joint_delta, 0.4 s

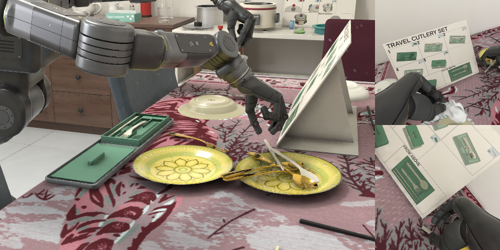R joints 84 39 -90 88 46 -57 57, 626 -180 810, 7 -3 -100, 99 9 6, 16, tips 15 31 124, 24 62 125, 6 63 125, -9 40 66, -21 39 59. L joints 93 50 -82 91 93 -52 31, 580 153 954, -13 -41 -90, -95 30 0, 0, tips 17 -39 125, 24 -50 126, 6 -45 125, -10 -43 56, -22 -42 51. Torso joints 227. Base. Camera 479 -1302 1197, -3 95 -32, 100 3 -1

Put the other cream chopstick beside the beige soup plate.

R499500500501497499502501t500499500i500501501m500501500r499500500l500499500 Lt499488496i498507497m500502499r500500500l501501500 B500500500
